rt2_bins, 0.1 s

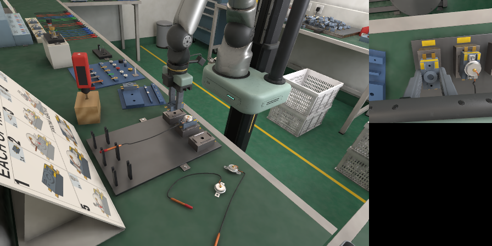R 375 72 76, 0 0 -100, 0 100 0, 30. Base. Camera 772 632 503, -50 -63 -60, -82 57 8

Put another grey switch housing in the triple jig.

0 128 128 126 128 128 128 208 128 128 128
